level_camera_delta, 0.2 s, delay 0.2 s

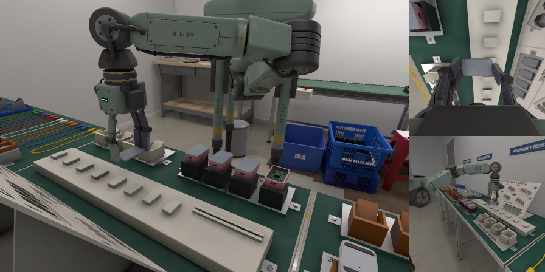R -170 228 461, -1 100 -1, -55 -1 -84, 63. Base. Camera 309, 0 39 92, 100 -1 0

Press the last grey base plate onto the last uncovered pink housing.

R619501485501499499490 B500500500
